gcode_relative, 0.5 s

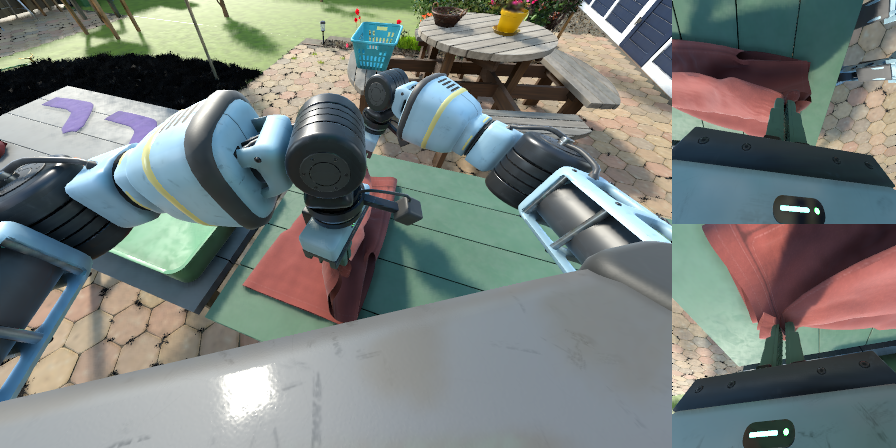R 654 -187 911, 10 17 -98, -85 52 0, 6. L 333 -62 1002, -4 -8 -100, -79 62 -2, 4. Base. Head -12 55. Camera 167 -16 1338, 56 -12 -82, -21 -98 0

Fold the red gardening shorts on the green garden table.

T1 G91 G1 X-3.0 Y-4.3 Z-0.1 A0.0 B0.0 C0.0 S7.1
T2 G91 G1 X0.0 Y0.0 Z0.0 A0.0 B0.0 C0.0 S0.0
M100 (base) 2.2 3.1 0.0
